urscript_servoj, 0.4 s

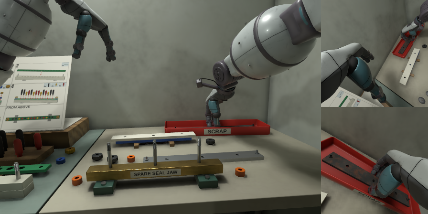R joints 124 15 -113 61 86 -35 25, 977 44 25, 2 0 -100, 87 49 2, 38, tips 21 26 154, 34 86 155, 9 84 155. L joints 79 45 -7 119 52 -115 28, 676 360 313, 0 0 -100, -100 0 0, 119, tips 21 14 152, 30 -130 154, 6 -130 154. Torso joints 360. Base. Camera 231 -173 242, 83 53 -17, 53 -85 -3
servoj([2.1574, 0.2531, -1.9679, 1.0649, 1.5023, -0.6146, 0.4357]) # right
rq_move(173) # right
set_thumb([0.021, 0.026, 0.154]) # right
set_index([0.034, 0.086, 0.155]) # right
set_middle([0.009, 0.084, 0.155]) # right
servoj([1.3836, 0.7811, -0.1175, 2.0845, 0.8991, -2.0082, 0.4809]) # left
rq_move(0) # left
set_thumb([0.021, 0.014, 0.152]) # left
set_index([0.030, -0.130, 0.154]) # left
set_middle([0.006, -0.130, 0.154]) # left
set_torso([0.360])
set_base([0.000, 0.000, 0.0000])

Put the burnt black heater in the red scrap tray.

servoj([2.1530, 0.2520, -1.9694, 1.0627, 1.5000, -0.6103, 0.4360]) # right
rq_move(140) # right
set_thumb([0.021, 0.016, 0.153]) # right
set_index([0.034, 0.089, 0.155]) # right
set_middle([0.009, 0.092, 0.154]) # right
servoj([1.3845, 0.7807, -0.1185, 2.0826, 0.8985, -2.0075, 0.4802]) # left
set_base([0.000, 0.000, 0.0001])
